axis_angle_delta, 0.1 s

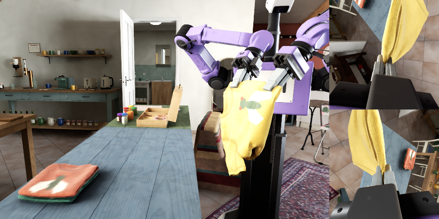R 479 -138 1137, 57 -31 -76, 58 -50 64, 7. L 567 -35 1140, 39 -52 -76, -57 51 -64, 7. Base. Camera 1276 -71 1197, -91 -38 -19, -39 92 0

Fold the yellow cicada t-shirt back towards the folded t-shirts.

right position: -0.1 0.3 0.0; rotation: -0.49 0.10 0.86 0.2; gripper: 0.6
left position: -0.1 0.2 0.0; rotation: -0.47 0.46 0.75 0.5; gripper: 0.5
base: 0.5 0.0 4.9
